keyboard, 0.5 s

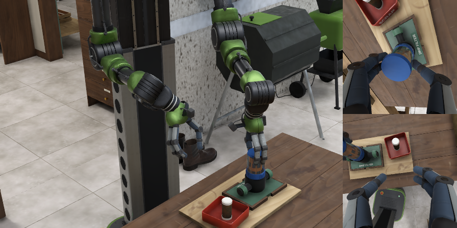R 29 838 1441, 30 89 -34, -75 0 -66, 58, tips 0 -38 146, 12 36 147, -12 37 147. L 238 901 1485, 5 97 -24, -23 24 94, 49, tips 0 32 144, 12 -33 146, -12 -35 147. Base. Camera 1844, -2 44 90, 100 4 0

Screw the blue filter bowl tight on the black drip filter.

L> d4 e55 x15
